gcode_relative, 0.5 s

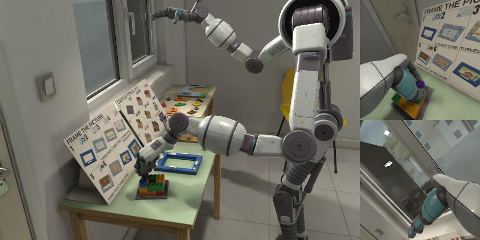R 822 -79 1348, 7 98 -21, 98 -3 19, 119, tips 21 -14 152, 30 130 154, 6 130 155. L 540 623 814, 32 -6 -94, -30 -95 -5, 14, tips 22 -34 153, 23 -81 154, 9 -56 78. Camera -134 1556 1510, 44 -81 -38, -89 -46 -3

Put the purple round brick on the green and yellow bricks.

T2 G91 G1 X0.0 Y0.2 Z-7.5 A0.0 B0.0 C0.0 S0.0
